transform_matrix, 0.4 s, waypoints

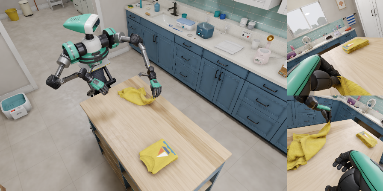R 499 -156 170, -12 22 -97, 90 43 -1, 50, tips 15 14 125, 21 79 125, 4 79 125, -13 80 121, -27 82 109. L 768 145 111, 36 -35 -86, -90 13 -43, 0, tips 16 -45 125, 22 -55 127, 4 -47 125, -12 -47 122, -28 -49 110. Base. Camera 1640 -553 1200, -59 41 -69, 60 80 -5
right matrix: -0.418 0.901 -0.116 0.499 0.872 0.434 0.225 -0.156 0.253 -0.007 -0.967 0.170; gripper: 0.050; thumb: 0.015 0.014 0.125; index: 0.021 0.079 0.125; middle: 0.004 0.079 0.125; ring: -0.013 0.080 0.121; little: -0.027 0.082 0.109
left matrix: -0.261 -0.895 0.362 0.768 -0.928 0.130 -0.349 0.145 0.265 -0.427 -0.865 0.111; gripper: 0.000; thumb: 0.016 -0.045 0.125; index: 0.022 -0.055 0.127; middle: 0.004 -0.047 0.125; ring: -0.012 -0.047 0.122; little: -0.028 -0.049 0.110
base: 0.000 0.000 0.000

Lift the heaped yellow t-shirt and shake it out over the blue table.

right matrix: -0.418 0.901 -0.115 0.499 0.872 0.434 0.225 -0.156 0.253 -0.007 -0.968 0.170; index: 0.021 0.080 0.126; little: -0.028 0.081 0.110
left matrix: -0.508 -0.811 0.290 0.766 -0.838 0.387 -0.385 0.190 0.200 -0.439 -0.876 0.126; thumb: 0.023 -0.094 0.093; index: 0.018 -0.022 0.110; middle: 0.005 -0.034 0.117; ring: -0.012 -0.048 0.122; little: -0.028 -0.049 0.109
